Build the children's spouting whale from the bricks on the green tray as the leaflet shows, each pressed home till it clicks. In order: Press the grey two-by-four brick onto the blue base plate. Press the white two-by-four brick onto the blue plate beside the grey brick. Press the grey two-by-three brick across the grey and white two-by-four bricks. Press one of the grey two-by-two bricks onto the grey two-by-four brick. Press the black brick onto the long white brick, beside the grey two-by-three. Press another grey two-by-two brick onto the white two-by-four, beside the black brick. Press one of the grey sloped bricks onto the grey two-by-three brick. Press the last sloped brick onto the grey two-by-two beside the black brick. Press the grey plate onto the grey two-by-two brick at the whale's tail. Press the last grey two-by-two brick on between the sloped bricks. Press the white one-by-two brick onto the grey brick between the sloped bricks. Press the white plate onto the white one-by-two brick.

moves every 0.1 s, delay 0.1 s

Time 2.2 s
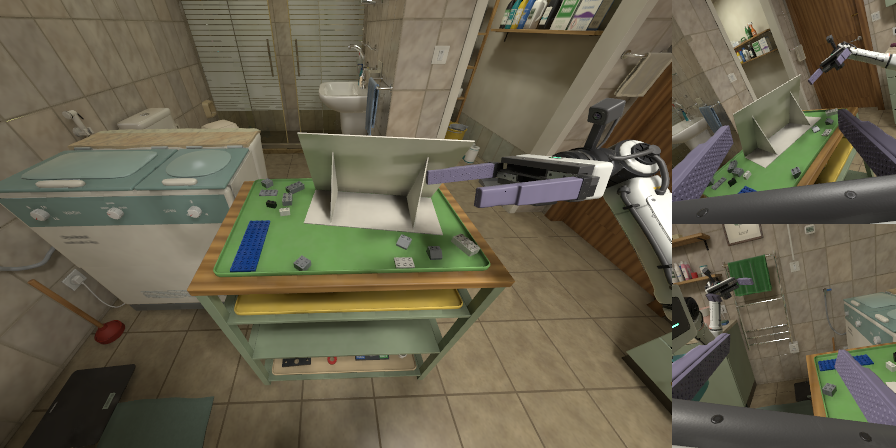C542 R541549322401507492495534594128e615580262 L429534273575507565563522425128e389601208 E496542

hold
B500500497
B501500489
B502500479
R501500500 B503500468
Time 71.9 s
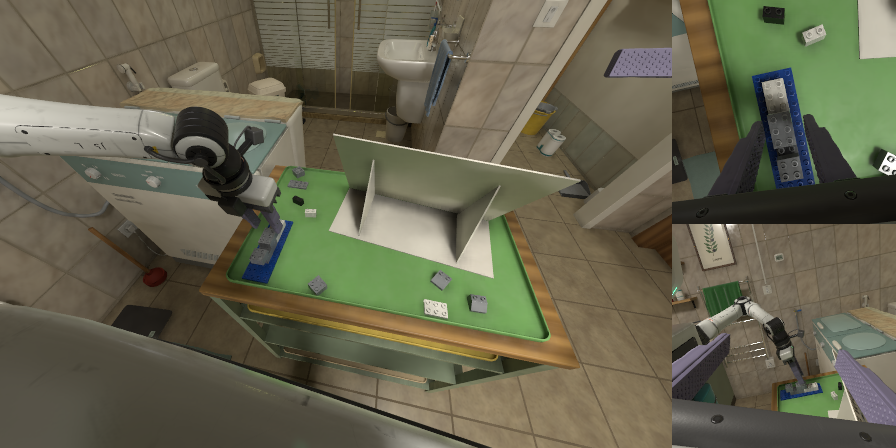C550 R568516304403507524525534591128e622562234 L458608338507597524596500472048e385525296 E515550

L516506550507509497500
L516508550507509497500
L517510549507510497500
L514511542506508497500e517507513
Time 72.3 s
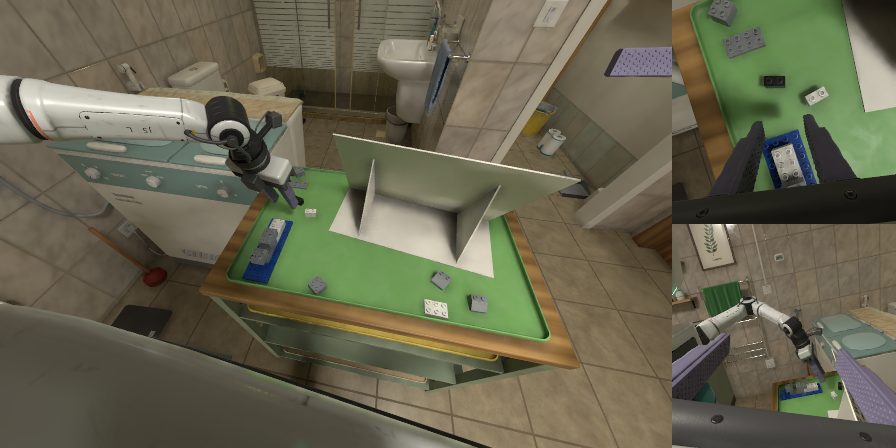C550 R568515304403507524525534591128e622562235 L465610360514594531591500459048e393526303 E515550

L511512533505506498500e514506510
L507511522504505498500e510506507
L504511513e504507503
L502506506501501499500e502506502
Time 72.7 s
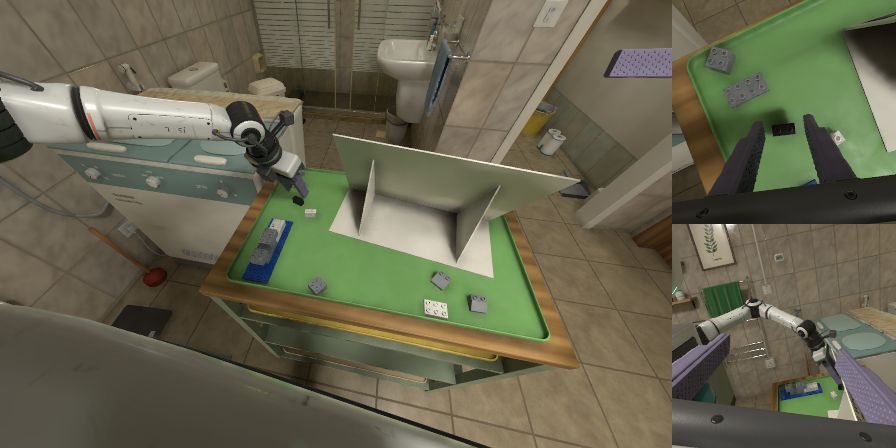C550 R568516304403507524525534591128e622562234 L470615375521591535586500449048e400530308 E515550

Le500501500
hold
hold
L499511500
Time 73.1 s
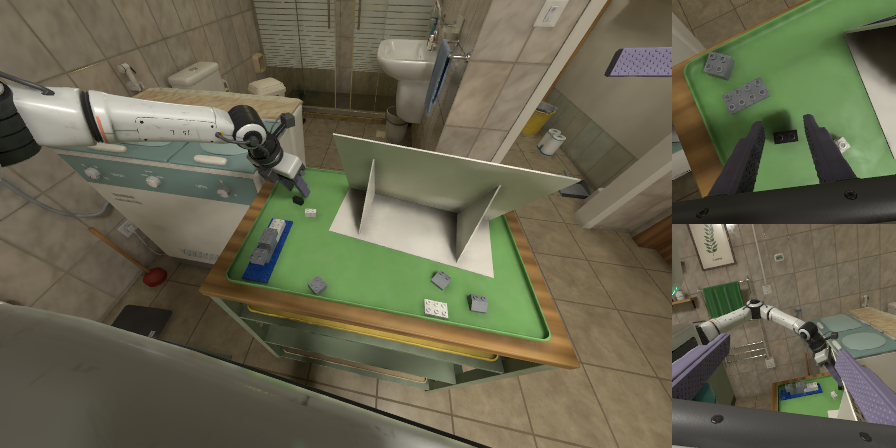C550 R568515304403507524525534591128e622562235 L471616376522591536586500449048e400530309 E515550

L499521500
L500520500
L500512500
L500505499
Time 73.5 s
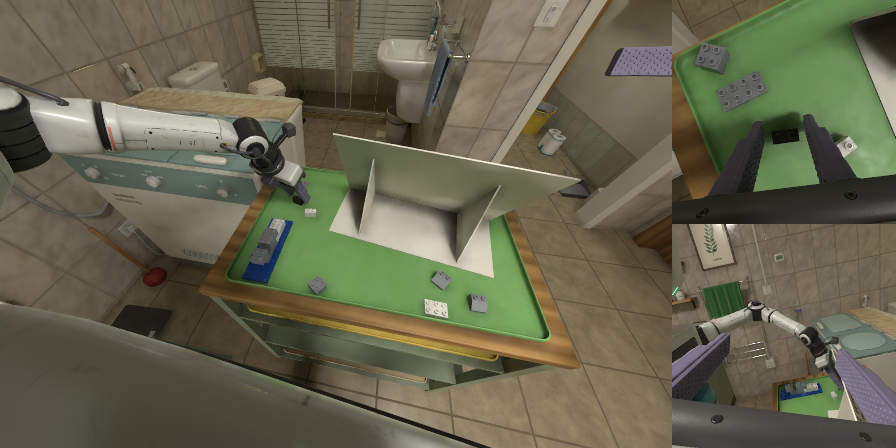C550 R568515304403507524525534591128e622562235 L471622376522591536586500449048e401533309 E515550

hold
L500500500
L500500500501501500460
L500500500501501500460
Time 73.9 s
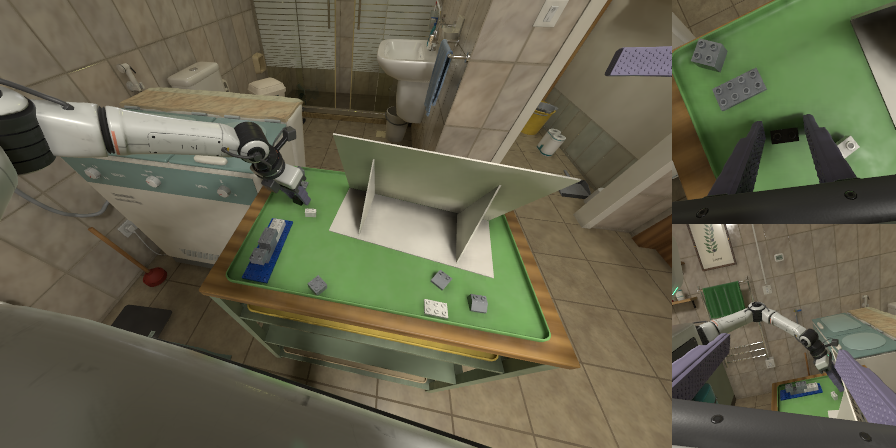C550 R568515304403507524525534591128e622562235 L471624376522591536586500449048e401534309 E515550

L500500500500500500460
hold
hold
L500500500500500500469
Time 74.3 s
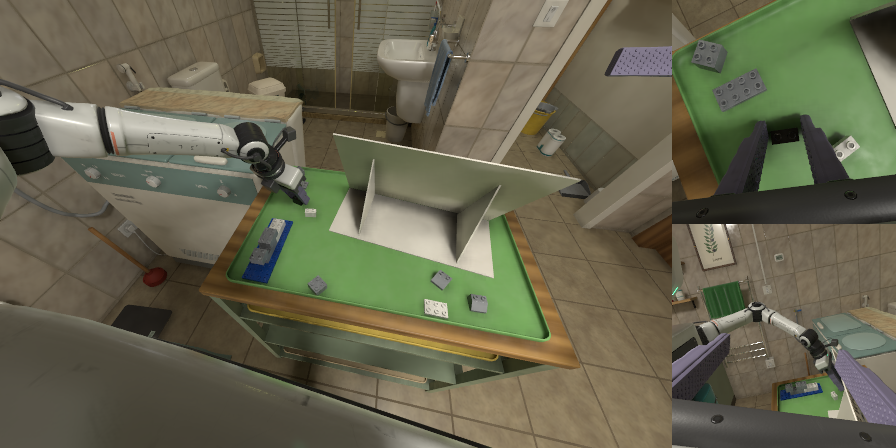C550 R568515304403507524525534591128e622562235 L471624376522591536586500449031e401534309 E515550

L499499499
L497493495499498501500
L494485489499496501500
L488481476499492500500
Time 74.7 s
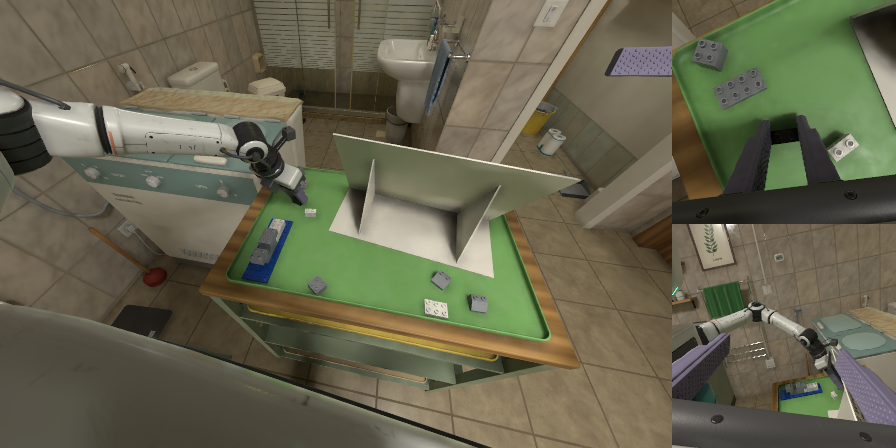C550 R568515304403507524525534591128e622562235 L470623375521591536586500449031e400533309 E515550

L482480462499488500500
L480481456499486500500e475488480
L482483456499486501500
L485487460500488501500
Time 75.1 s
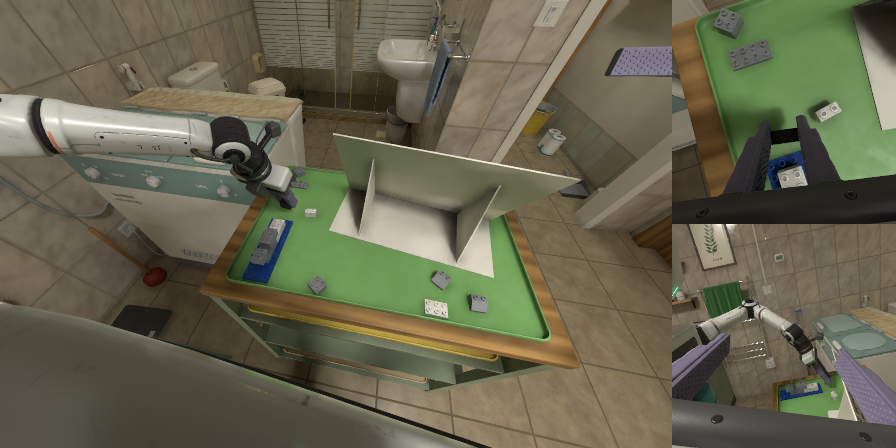C550 R568515304403507524525534591128e623562235 L463614361515591539593500464031e390528302 E515550

L488491467500491500500
L492496477500494500500
L495501485500496500500
L498502492
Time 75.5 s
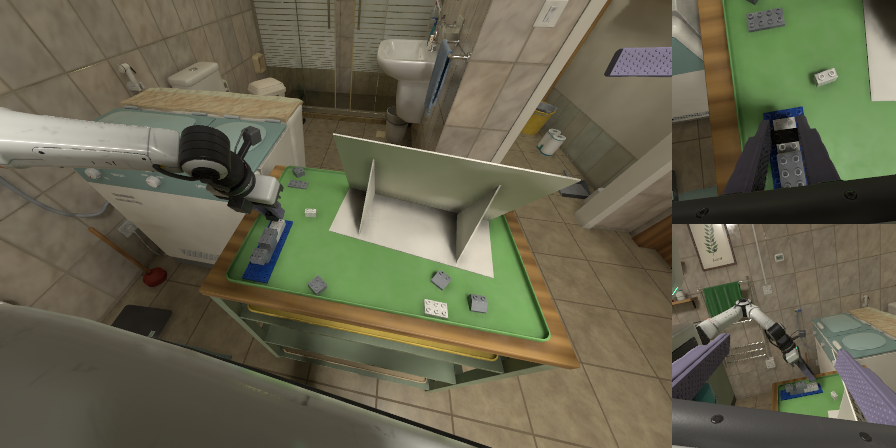C550 R568515304403507524525534591128e623562235 L458610347509591541597500477031e383528296 E515550

L499501497500499500500
hold
hold
L500504500
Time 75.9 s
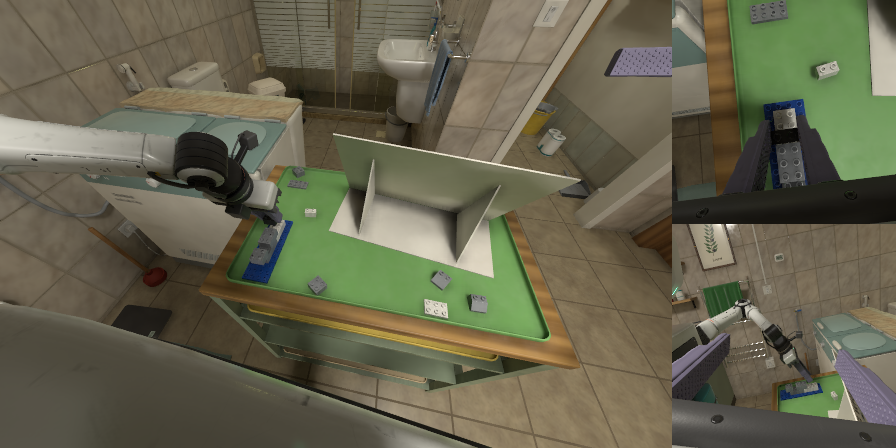C550 R568515304403507524525534591128e622562235 L457610344509591541598500480031e382528295 E515550

L500507499
L500510499
L500511500
L500510500
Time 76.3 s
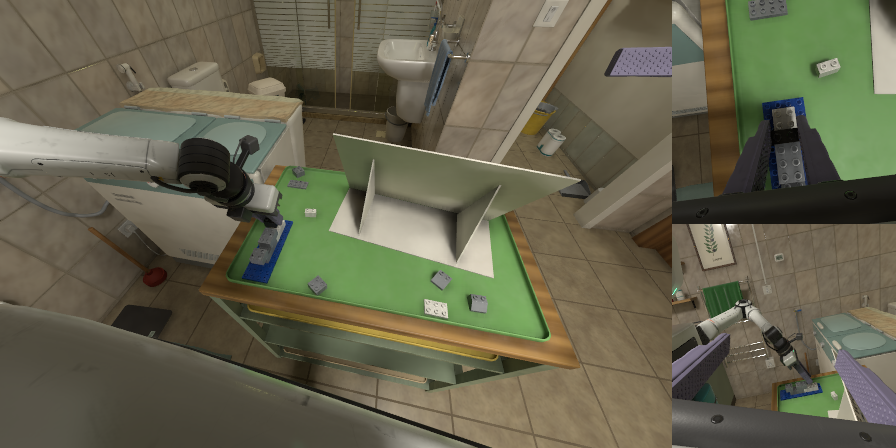C550 R568515304403507524525534591128e622562235 L457613344509591541598500480031e383529295 E515550

L500507500
L500505499
L500504499
hold
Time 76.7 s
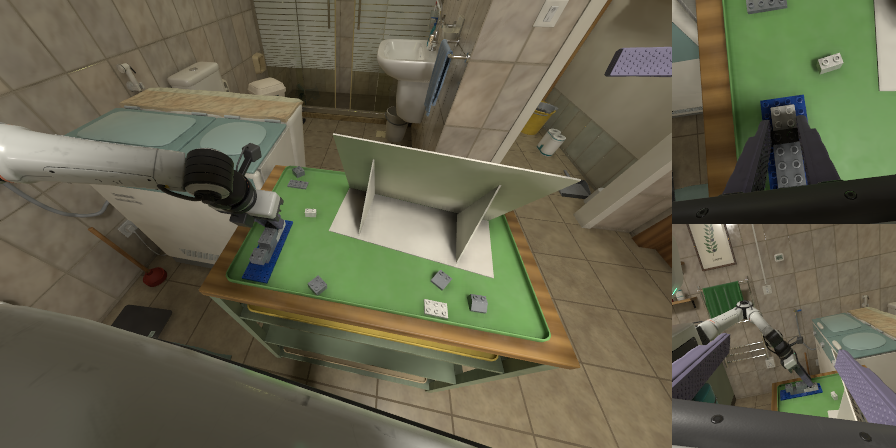C550 R568515304403507524525534591128e622562235 L457616344509591541598500480031e383531296 E515550

L500501500
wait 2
L500503500
L500505500
L500506500499500500500e504498503
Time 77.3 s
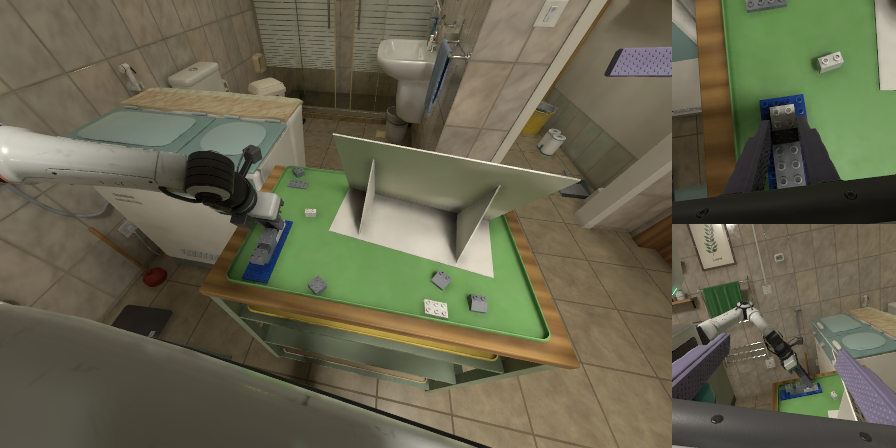C550 R568515304403507524525534591128e622562235 L457617344509591542598500479031e383531296 E515550

L500506500
hold
hold
L499503500
L499501500500500500513
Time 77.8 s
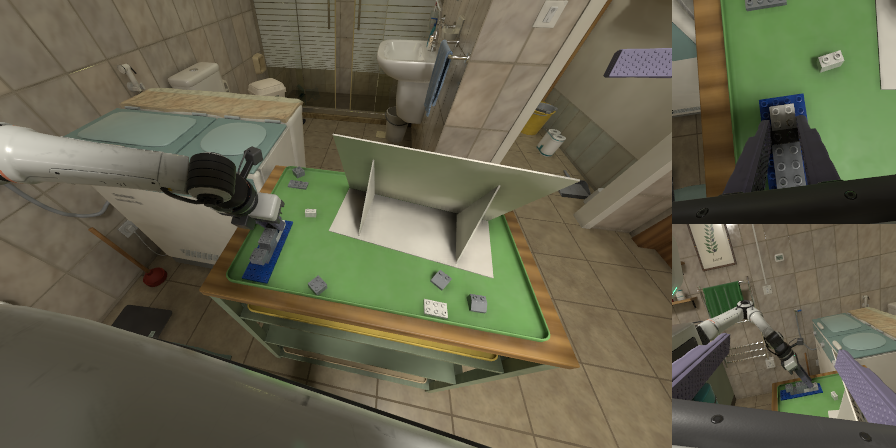C550 R568516304403507524525534591128e622562235 L457618344509591541598500479031e384531297 E515550

hold
hold
hold
L500498500
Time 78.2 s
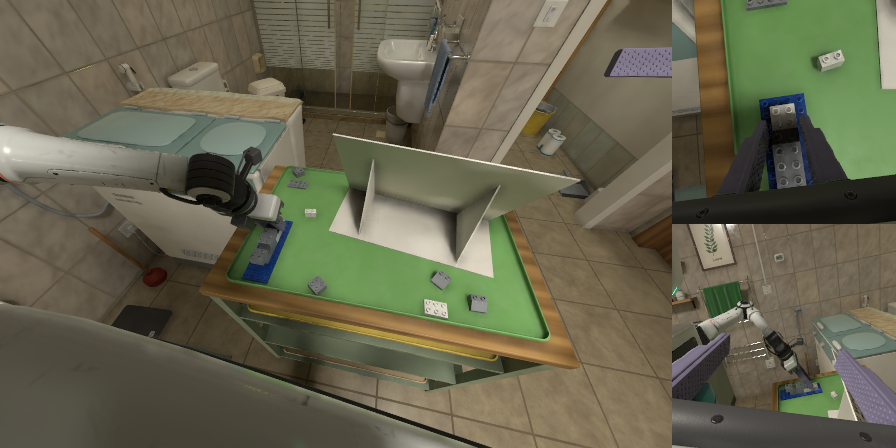C550 R568516304403507524525534591128e622562235 L457618344509591541598500479044e384531296 E515550

L501489500
L498481501500499500504
L480480504498494500500
L463482507497488500500
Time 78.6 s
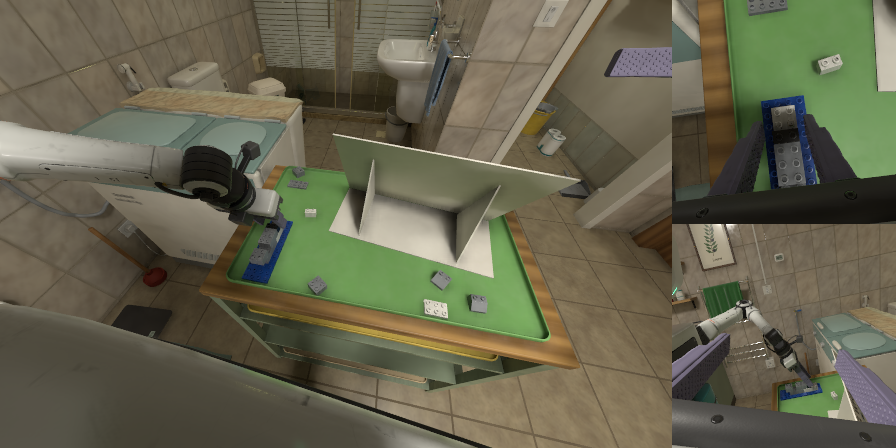C550 R568516304403507524525534591128e622562235 L456612344508591541598500481048e381529293 E515550

L459485507498487500500
L465489505501490501500
L475494503502493501500
L483497502502496500500
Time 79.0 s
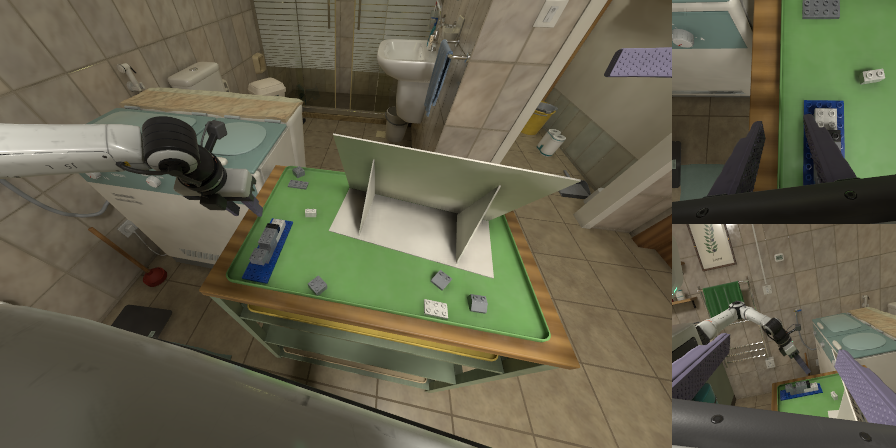C550 R568516304403507524525534591128e623562235 L441607347502592540600500496048e375531286 E515550

L491499501502498500500
hold
hold
hold
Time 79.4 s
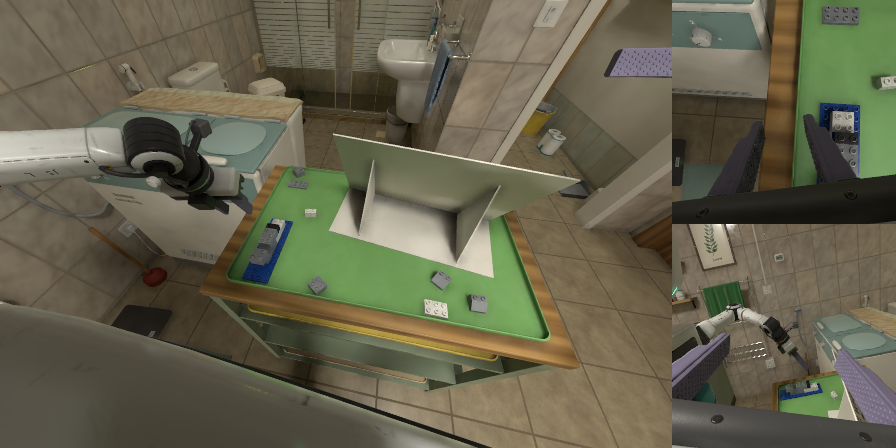C550 R568516304403507524525534591128e622562235 L437606347500590543600500500048e372532282 E515550

hold
B500500499
B500500489
B500500473
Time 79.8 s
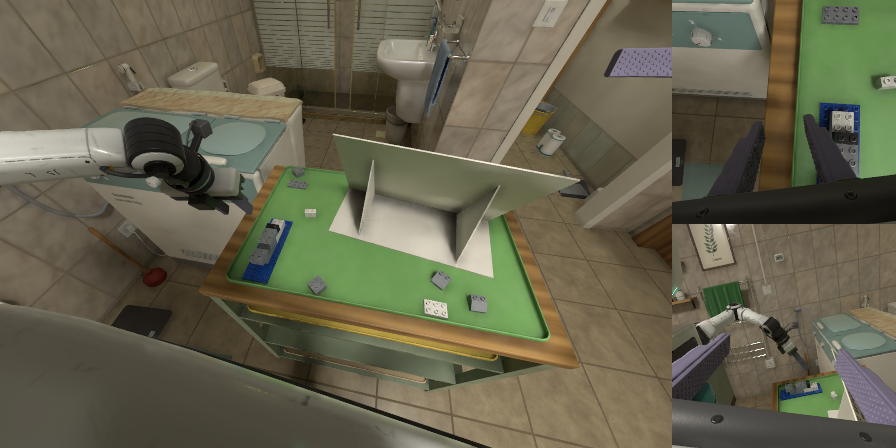C550 R568516304403507524525534591128e622562235 L437606347500590543600500500048e372532282 E515550

R502500499 L501500501 B500500456
B500500445
L502500500 B500500440
L501500500 B500500443
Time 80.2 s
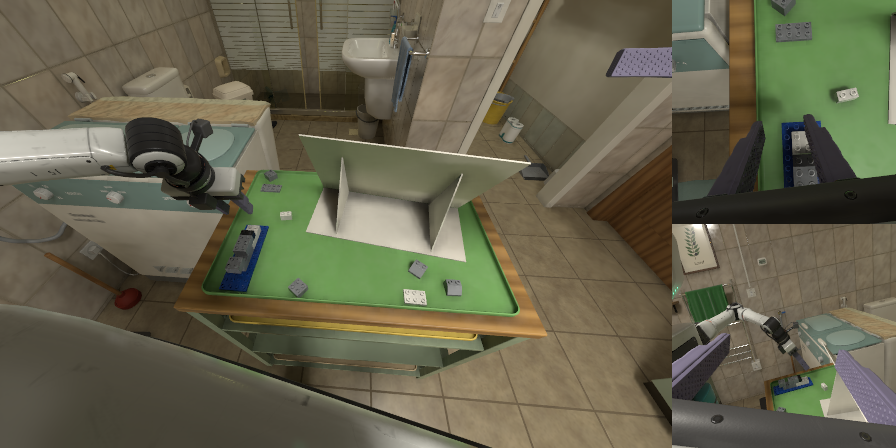C550 R569516304403507524525534591128e622562237 L437606348500591543600500500048e370532280 E515550

B500500454
L499500500 B500500470
hold
R498500501 L498500499
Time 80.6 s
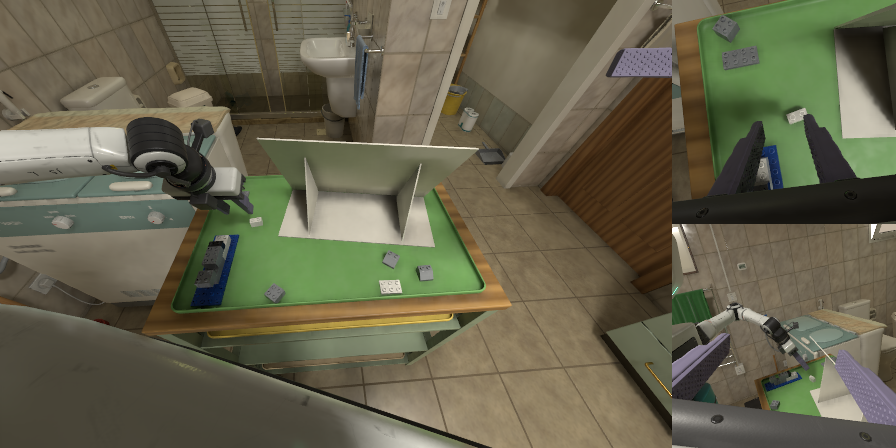C550 R569516304403507524525534591128e622562235 L437606348500591542600500500048e372532282 E515550

hold
L500500500500500500500
hold
L500500500
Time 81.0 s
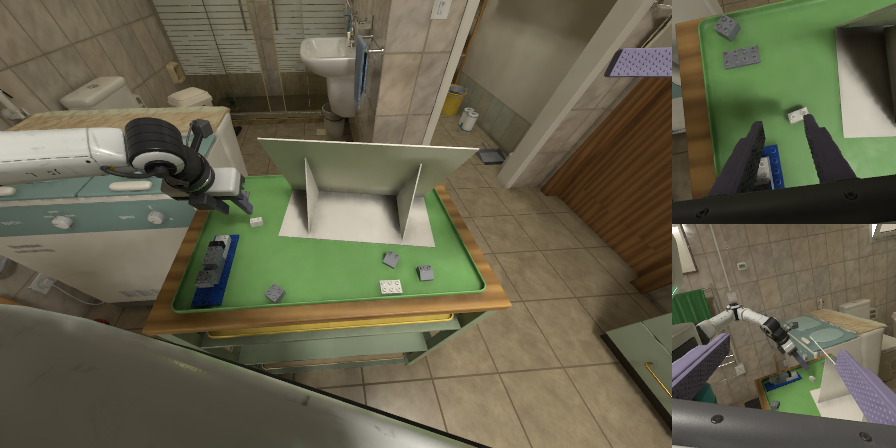C550 R568516304403507524525534591128e622562235 L437606347500591542600500500048e372532283 E515550

hold
hold
L499500501500499500500
L492499505499496500500
L485499511498492500500
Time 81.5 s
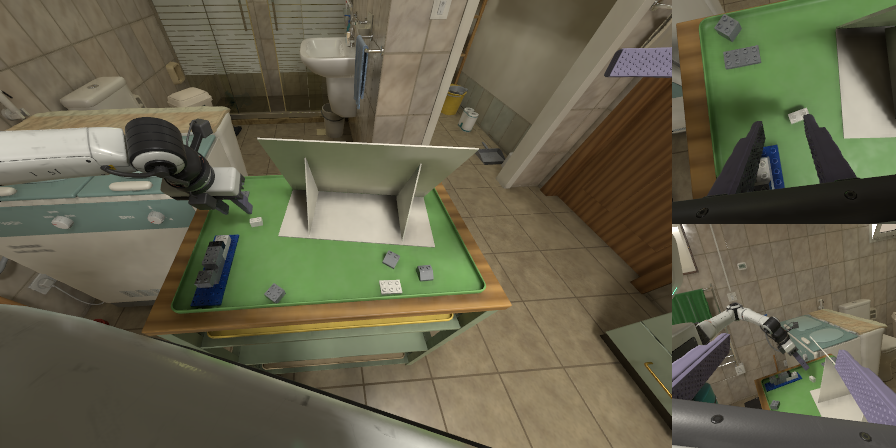C550 R568516304403507524525534591128e622562235 L436606348499591542600500502048e372532283 E515550

L478503520497487500500
L474508527496483499500
L476510531496482499500
L479508532496482499500
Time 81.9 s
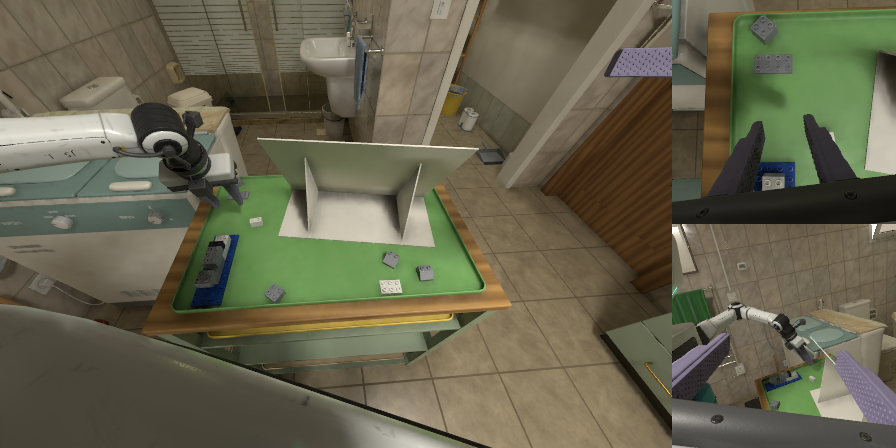C550 R568516304403507524525534591128e622562235 L426608357492593536597500523048e374532285 E515550

L482505533496482499500
L484503534496482498500e522494524
L486501536496482498500e526494526
L489499538496482497500
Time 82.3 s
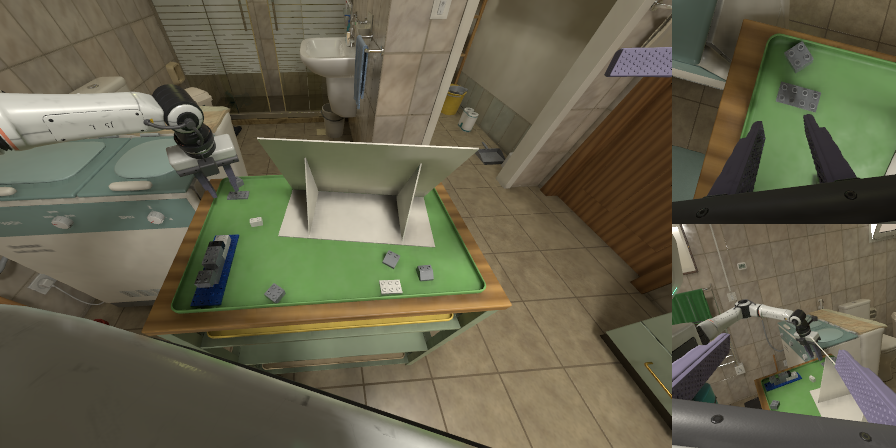C550 R568516304403507524525534591128e622562235 L418610374485596525586500551048e385529298 E515550

L491499538496483497500
L493499538496484497500
L496502535497485497500
L498507530498487497500
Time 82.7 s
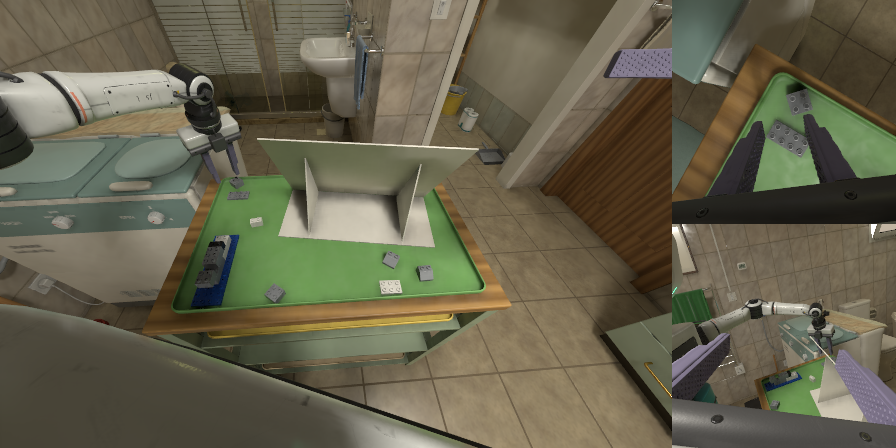C550 R568516304403507524525534591128e622562234 L416610388485598515573500569048e398531307 E515550

L498511520499491498500
L499512510499494499500
L499508504
hold
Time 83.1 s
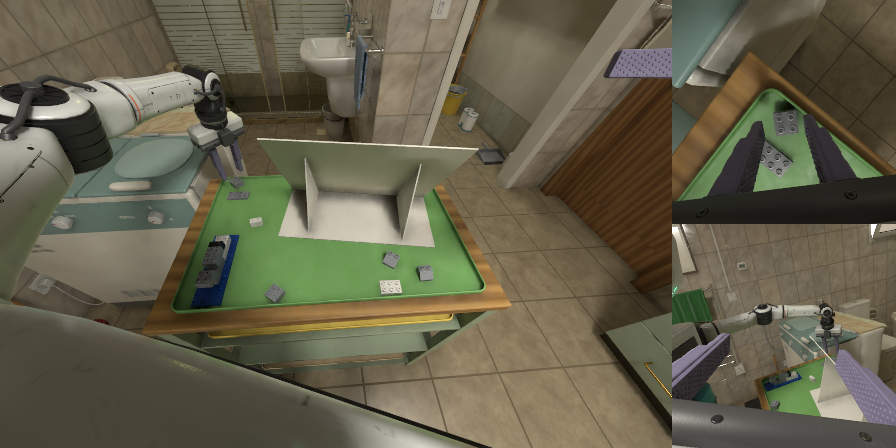C550 R568516304403507524525534591128e622562234 L416615396487599510563500577048e413537315 E515550

hold
L499500500
hold
hold
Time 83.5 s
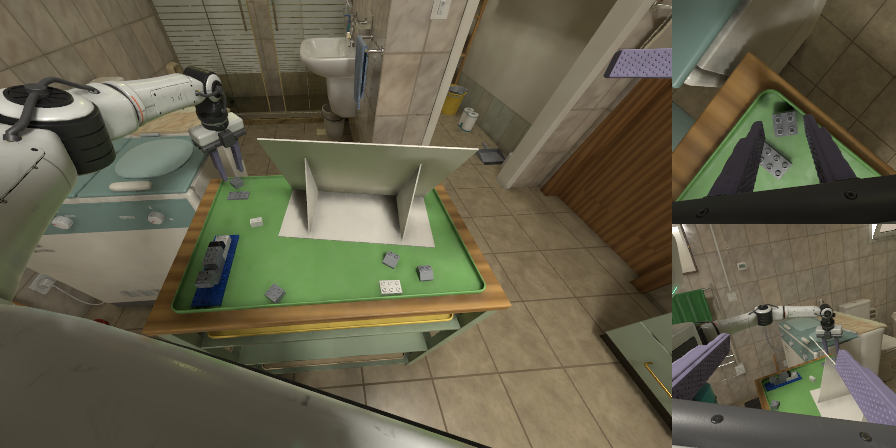C550 R568516304403507524525534591128e622562234 L416615396486598511563500577048e414537315 E515550

L500509500
L500518501500499500500
L500518501
L500512501
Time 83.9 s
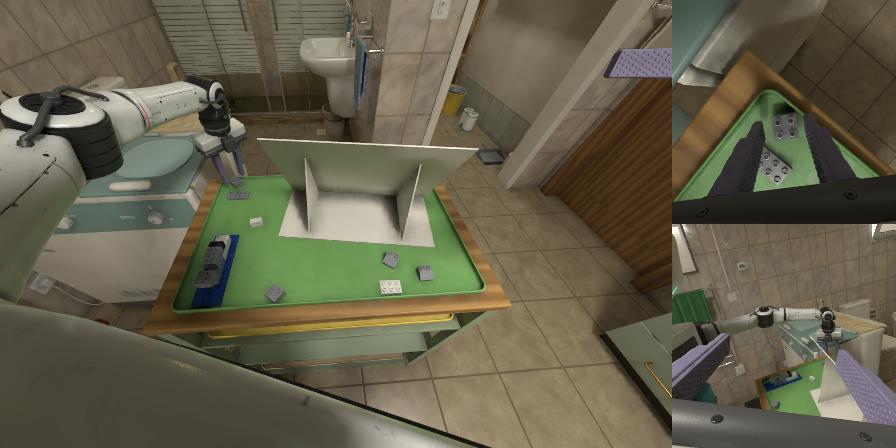C550 R568516304403507524525534591128e622562234 L416620396486598511563500578048e415540315 E515550

L500505500
hold
hold
L500500500500500500460
L500500500500500500460
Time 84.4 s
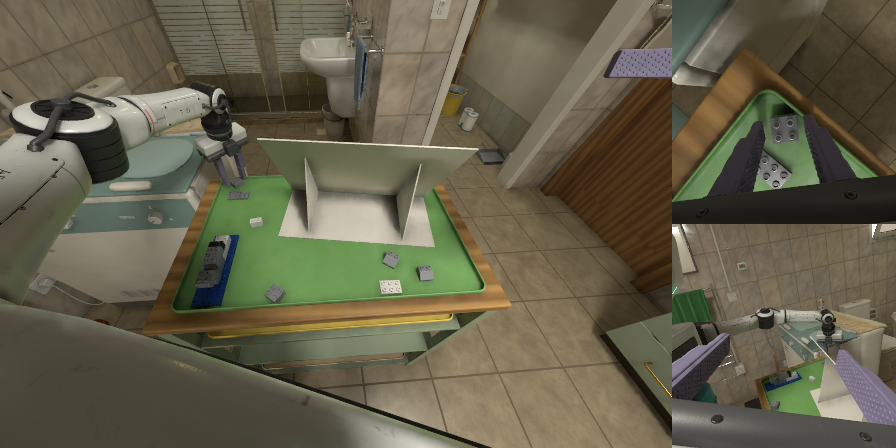C550 R568516304403507524525534591128e622562234 L416622396486598511563500578048e415541315 E515550

L500500500500500500460
hold
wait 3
L500500500500500500469
L500498500
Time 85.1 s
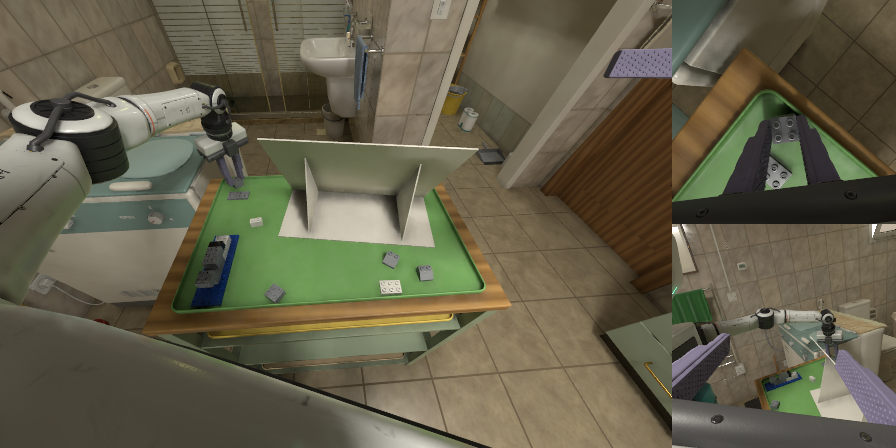C550 R568516304403507524525534591128e622562234 L416622396486598511563500578031e415541315 E515550

L500490499500501500500
L500481496500502500500
L500480486500506499500
L501483474499509499500
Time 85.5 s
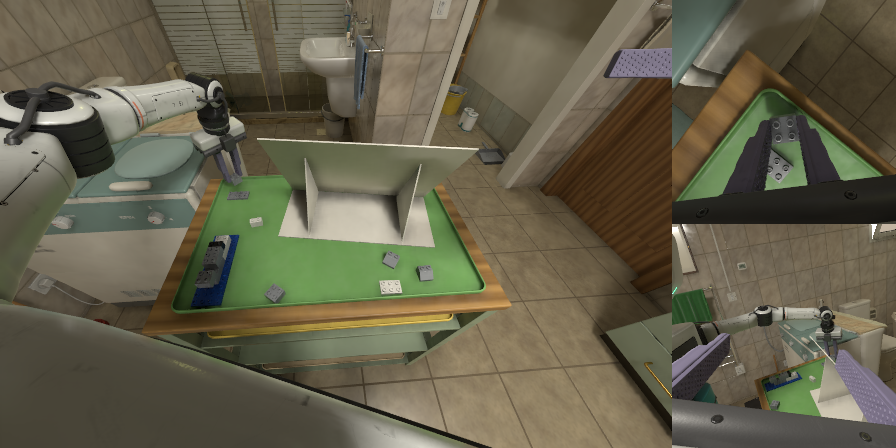C550 R568516304403507524525534591128e622562234 L416617395486598512565500576030e413538315 E515550

L502485467499511499500
L504487460499514499500
L504489453499517500500
L505490450499518500500e461492466
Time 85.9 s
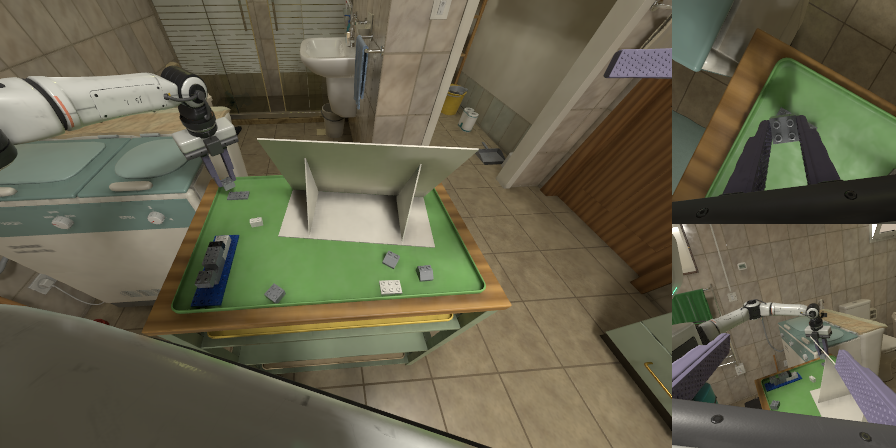C550 R568516304403507524525534591128e622562234 L417611379490598514578499562030e394531305 E515550

L505492451499519499500e467496468
L506493452498519500500
L506494453498519500500
L508495453499519500500
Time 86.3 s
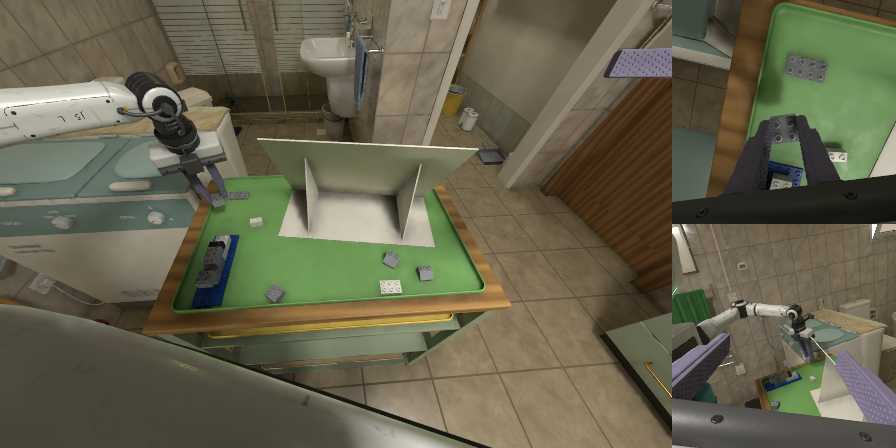C550 R568516304403507524525534591128e622562235 L419607358494598516592500538030e378530290 E515550

L509497454499518500500
L510499459499516500500
L509502467499513500500
L507507478500509500500
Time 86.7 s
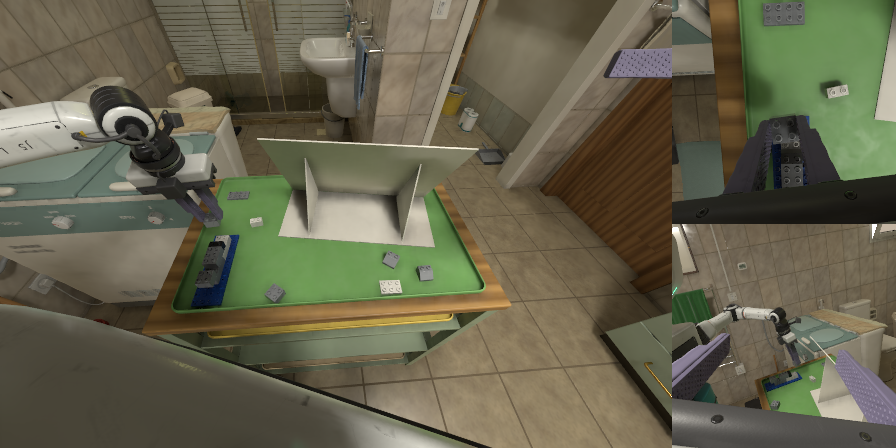C550 R568516304403507524525534591128e622562235 L422606339498598517599500514030e369534278 E515550

L505510488500506500500
L503507495499504500500
hold
hold
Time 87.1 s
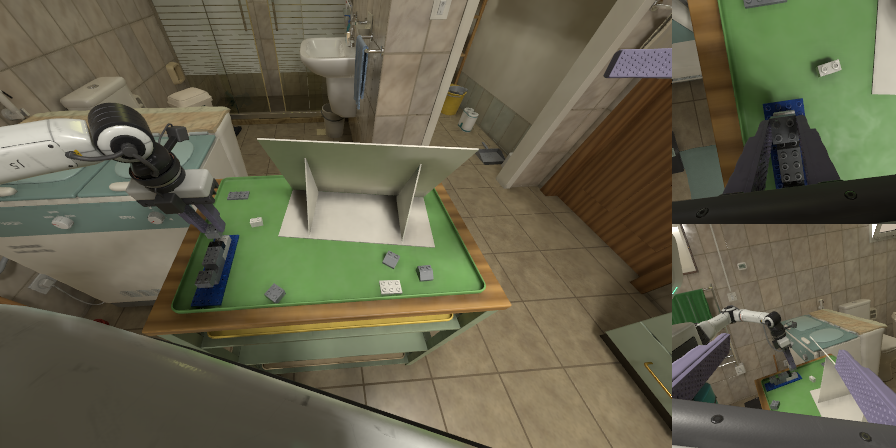C550 R568516304403507524525534591128e622562234 L424609335499599517600500505030e368536275 E515550

L500503500
L500507500
L500510500
L500511500
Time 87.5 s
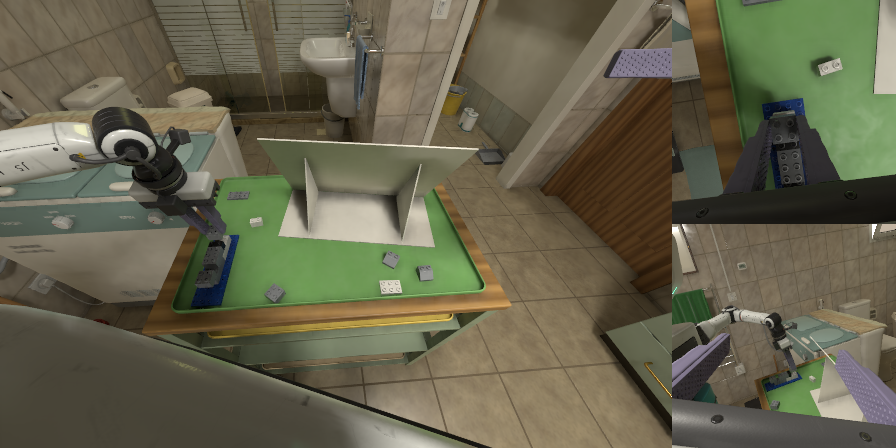C550 R568516304403507524525534591128e622562234 L424611335499599517600500505030e368536275 E515550

L500510500
L500507500
L501505500
L501504500
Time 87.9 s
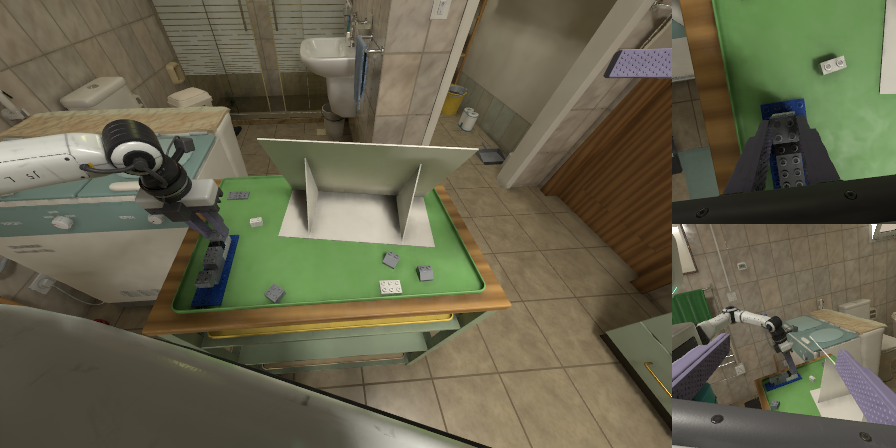C550 R568516304403507524525534591128e622562234 L424614335499599517600500505030e368536275 E515550

hold
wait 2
L499502499
L499502498
hold
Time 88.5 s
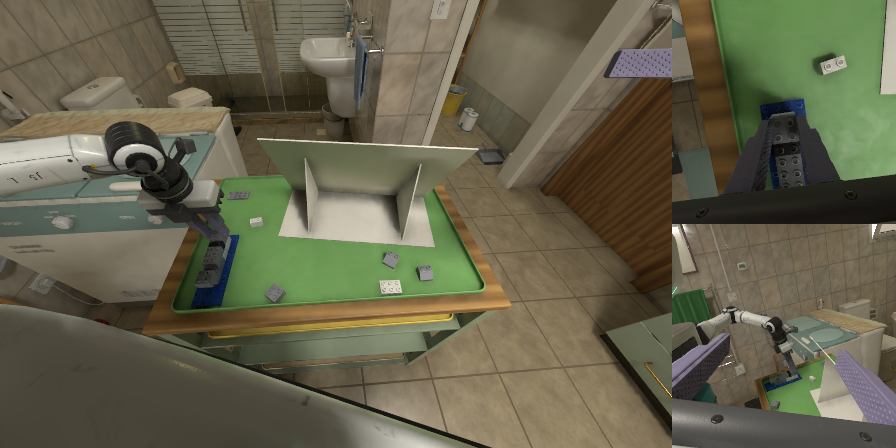C550 R568516304403507524525534591128e622562235 L424615335499598517600500505030e368536276 E515550

hold
L499503499
L500505499
L500507499
L499509499
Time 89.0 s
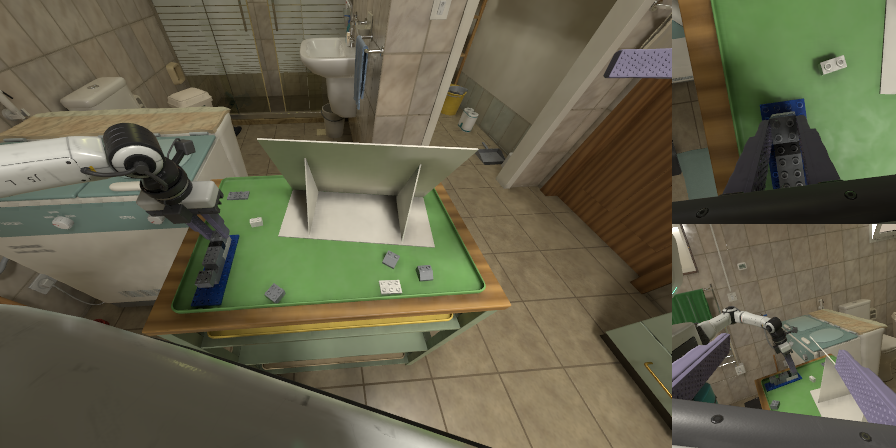C550 R568516304403507524525534591128e622563235 L424615335499598518600500505030e368536275 E515550

hold
hold
hold
L500504500
L500501500499500500513
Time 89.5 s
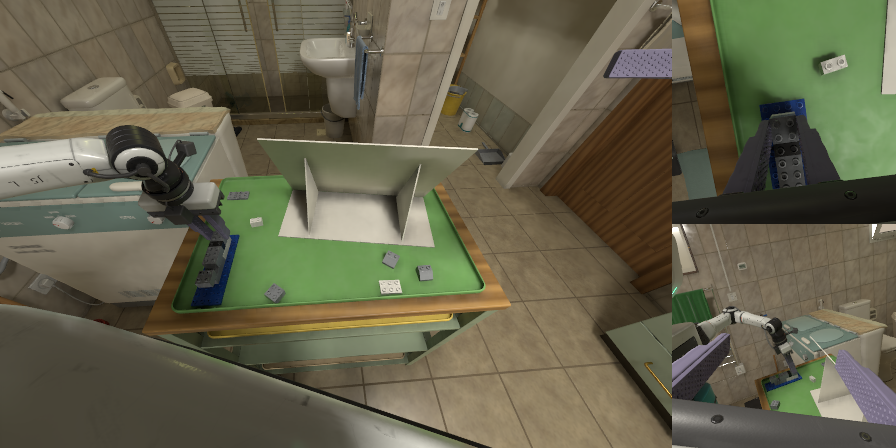C550 R568516304403507524525534591128e622563235 L424616335499598518600500505031e368536276 E515550

hold
hold
hold
L501498500500500500504
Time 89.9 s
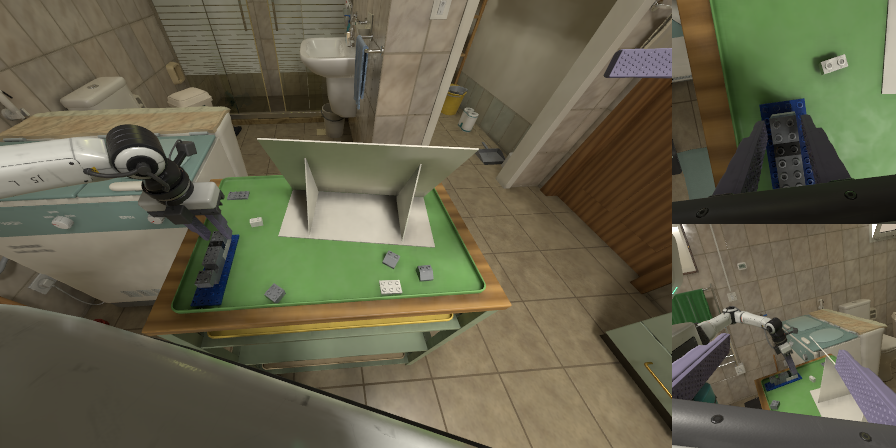C550 R568516304403507524525534591128e622562235 L424616334499599517600500505043e368536276 E515550

L502490499
L507483497501501500500
L521484489501502500500
L537488482500504500500e511488518
